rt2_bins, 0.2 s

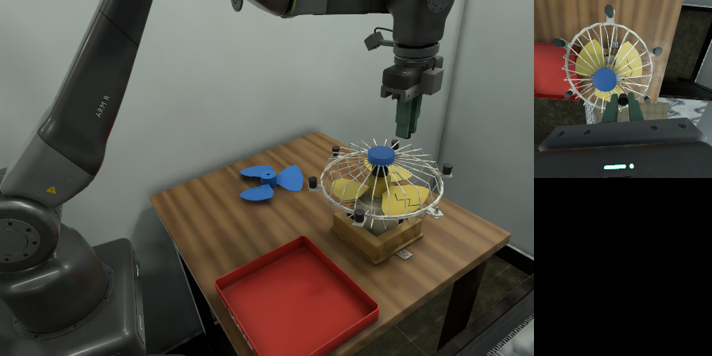R 718 -28 252, -1 0 -100, 93 36 -1, 17. Camera 308 -524 571, 22 81 -55, 94 -33 -11

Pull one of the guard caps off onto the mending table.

0 134 168 118 128 128 143 221
